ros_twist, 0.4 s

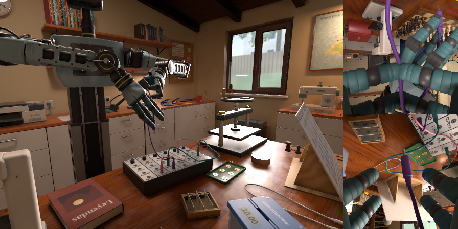R 568 49 1015, 34 53 -78, -83 56 2, 48, tips 19 -32 131, 19 32 131, -19 32 131, -19 -32 131. L 477 55 1080, 44 -74 -50, 86 51 0, 0, tips 19 4 107, 19 -6 107, -19 -5 109, -19 4 109. Base. Camera 1063 -270 1135, -78 60 -18, 61 79 -1

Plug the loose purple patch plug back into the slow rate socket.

right_twist: {linear: {x: -0.031, y: -0.049, z: 0.004}, angular: {x: 0.02, y: -0.02, z: 0.00}}
right_gripper: {position: 0.048}
right_thumb: {thumb_x: 0.000, thumb_y: 0.000, thumb_z: 0.000}
right_index: {index_x: 0.000, index_y: 0.000, index_z: 0.000}
right_middle: {middle_x: 0.000, middle_y: 0.000, middle_z: 0.000}
right_ring: {ring_x: 0.000, ring_y: 0.000, ring_z: 0.000}
left_twist: {linear: {x: 0.001, y: 0.001, z: 0.001}, angular: {x: 0.00, y: 0.00, z: 0.00}}
left_gripper: {position: 0.000}
left_thumb: {thumb_x: 0.000, thumb_y: 0.000, thumb_z: 0.000}
left_index: {index_x: 0.000, index_y: 0.000, index_z: 0.000}
left_middle: {middle_x: 0.000, middle_y: 0.000, middle_z: 0.000}
left_ring: {ring_x: 0.000, ring_y: 0.000, ring_z: 0.000}
cmd_vel: {linear: {x: 0.000, y: 0.000}, angular: {z: 0.000}}
